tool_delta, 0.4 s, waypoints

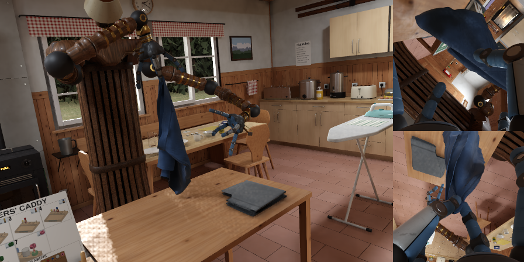R -178 2 1433, 22 96 15, -24 -10 97, 0, tips 0 -6 181, 116 0 177, 0 12 183, -116 0 177. L 95 349 1596, -82 34 -47, 47 -7 -88, 79, tips 0 49 179, 143 0 160, 0 -50 179, -146 0 157. Base. Camera 1481, -2 20 98, 100 10 0

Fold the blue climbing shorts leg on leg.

R501498499501501473501t500538472i500500500m501447454r500500500 L504507501503500502501i504500496m500500500r500500501 B500500500
